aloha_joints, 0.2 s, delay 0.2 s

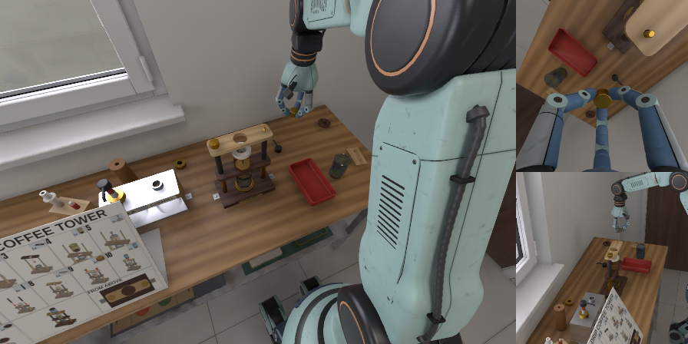R joints 15 16 89 2 66 -27, 480 -126 288, 0 -1 -100, 98 20 0, 21, tips 0 -18 146, 17 10 146, -16 9 146. Torso joints 255. Base. Camera 40 181 713, 53 -23 -81, -40 -92 0
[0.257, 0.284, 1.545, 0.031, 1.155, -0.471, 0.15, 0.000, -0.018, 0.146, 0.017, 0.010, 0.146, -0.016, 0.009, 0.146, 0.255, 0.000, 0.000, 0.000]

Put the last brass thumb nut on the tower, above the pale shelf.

[0.102, 0.209, 1.599, 0.019, 1.179, -0.552, 0.04, 0.000, -0.010, 0.143, 0.006, 0.004, 0.141, -0.006, 0.004, 0.141, 0.255, 0.000, 0.000, 0.000]
